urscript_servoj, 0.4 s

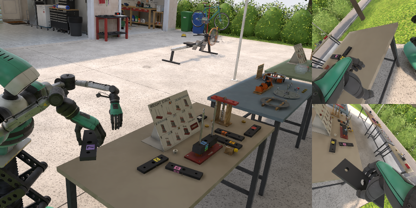R joints 127 58 -82 75 97 -85 1, 592 -331 360, -1 3 -100, 94 33 0, 50, tips 14 13 125, 21 79 126, 4 78 125, -13 77 122, -27 83 110. L joints 111 77 -102 90 125 -69 -61, 507 348 99, -4 -1 -100, -38 93 0, 76, tips 15 -1 125, 21 -93 126, 4 -93 125, -12 -93 121, -28 -94 107. Torso joints 185. Base. Camera 921 -1262 907, -8 93 -37, 99 11 5
servoj([2.2105, 1.0066, -1.4241, 1.3065, 1.6971, -1.4780, 0.0241]) # right
rq_move(122) # right
set_thumb([0.014, 0.013, 0.125]) # right
set_index([0.021, 0.079, 0.126]) # right
set_middle([0.004, 0.078, 0.125]) # right
set_ring([-0.013, 0.077, 0.122]) # right
set_little([-0.027, 0.083, 0.110]) # right
servoj([1.9358, 1.3376, -1.7745, 1.5715, 2.1808, -1.2057, -1.0623]) # left
rq_move(53) # left
set_thumb([0.015, -0.001, 0.125]) # left
set_index([0.021, -0.093, 0.126]) # left
set_middle([0.004, -0.093, 0.125]) # left
set_ring([-0.012, -0.093, 0.121]) # left
set_little([-0.028, -0.094, 0.107]) # left
set_torso([0.185])
set_base([0.000, 0.000, 0.0000])

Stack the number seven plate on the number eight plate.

servoj([2.2159, 1.0026, -1.4225, 1.3006, 1.6967, -1.4847, 0.0228]) # right
rq_move(161) # right
set_thumb([0.015, 0.053, 0.114]) # right
set_index([0.021, 0.057, 0.121]) # right
set_middle([0.004, 0.065, 0.122]) # right
set_ring([-0.013, 0.071, 0.121]) # right
servoj([1.9358, 1.3395, -1.7746, 1.5741, 2.1802, -1.2048, -1.0619]) # left
set_thumb([0.015, -0.002, 0.125]) # left
set_index([0.021, -0.092, 0.126]) # left
set_ring([-0.012, -0.093, 0.122]) # left
set_little([-0.028, -0.095, 0.108]) # left
set_base([-0.016, 0.090, -0.0762])
